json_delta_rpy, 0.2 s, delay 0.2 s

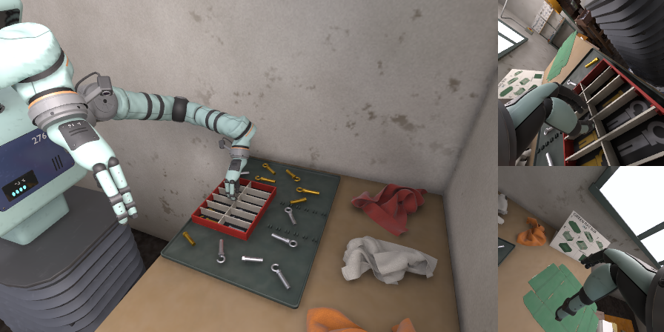R 436 -97 1183, 0 0 -100, 89 -45 0, 81, tips 13 -10 103, 18 89 104, 3 90 105. L 428 320 859, 7 -3 -100, -5 100 -3, 23, tips 13 -22 104, 20 -57 106, 5 -57 106. Camera 735 -326 1439, -30 77 -56, 94 34 -4

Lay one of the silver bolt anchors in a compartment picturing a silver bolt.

{"right": {"position": {"x": 0.0, "y": -0.1, "z": 0.0}}, "left": {"position": {"x": 32.3, "y": -43.0, "z": 0.4}, "rotation": {"roll": 0.4, "pitch": 1.0, "yaw": 2.2}, "grip": 0.29}}
